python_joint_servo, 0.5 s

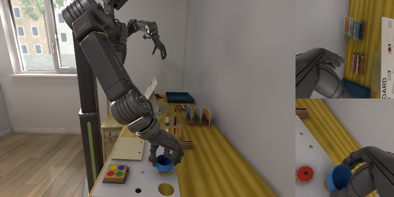R joints 79 115 -138 77 8 28 69, 147 -656 122, 0 0 -100, 100 -9 0, 44, tips 13 8 105, 20 66 105, 5 65 105, -8 35 47, -19 36 43. L joints 132 37 -113 128 -84 68 -155, 402 101 440, 6 47 -88, -56 74 36, 81, tips 13 10 103, 18 -89 104, 3 -90 105, -11 -90 102, -24 -88 86. Torso joints 847. Base. Camera -5 -990 406, 28 93 -25, 96 -29 0
right.servo_j([1.385, 2.003, -2.405, 1.352, 0.135, 0.484, 1.206])
right.gripper.move(0.044)
right.move_thumb(0.013, 0.008, 0.105)
right.move_index(0.020, 0.066, 0.105)
right.move_middle(0.005, 0.065, 0.105)
right.move_ring(-0.008, 0.035, 0.047)
right.move_little(-0.019, 0.036, 0.043)
left.servo_j([2.312, 0.649, -1.968, 2.229, -1.461, 1.191, -2.710])
left.gripper.move(0.081)
left.move_thumb(0.013, 0.010, 0.103)
left.move_index(0.018, -0.089, 0.104)
left.move_middle(0.003, -0.090, 0.105)
left.move_ring(-0.011, -0.090, 0.102)
left.move_little(-0.024, -0.088, 0.086)
torso.move(0.847)
base.move(0.000, 0.000, 0.000)

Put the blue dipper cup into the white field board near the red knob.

right.servo_j([1.467, 1.978, -2.491, 1.313, 0.158, 0.483, 1.181])
right.gripper.move(0.030)
right.move_thumb(0.013, 0.021, 0.104)
right.move_index(0.019, 0.059, 0.105)
right.move_middle(0.005, 0.059, 0.104)
right.move_little(-0.018, 0.036, 0.042)
